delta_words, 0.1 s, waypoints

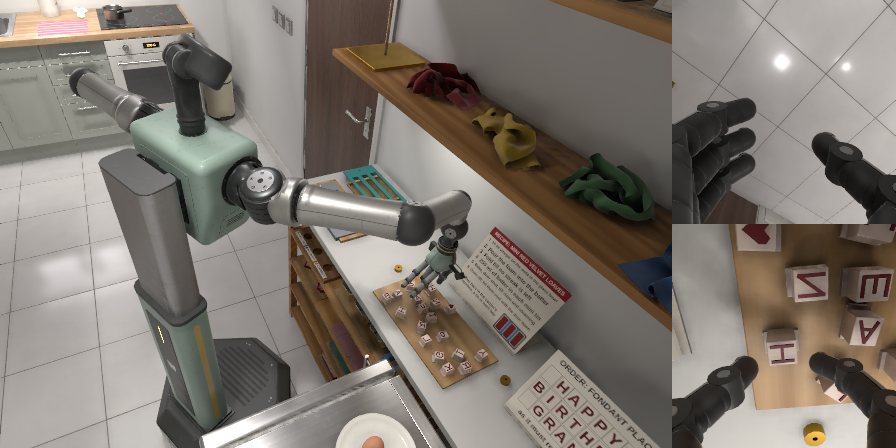R 374 1016 908, -5 100 -2, -87 -5 -48, 36, tips 0 -28 145, 23 102 129, 0 26 146, -23 102 129. L -726 1109 1554, -1 100 -1, -87 0 49, 40, tips 0 29 145, 23 -28 147, 0 -28 147, -23 -28 147. Base. Camera 1104, 4 66 75, 100 -6 0

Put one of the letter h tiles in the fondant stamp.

R down 14 tipaway 0 close 10t500502499i500499501m500496499r500500500 L right 0 tipaway 0 open 1t500500500i500501500m500501500r500501500 B500500500
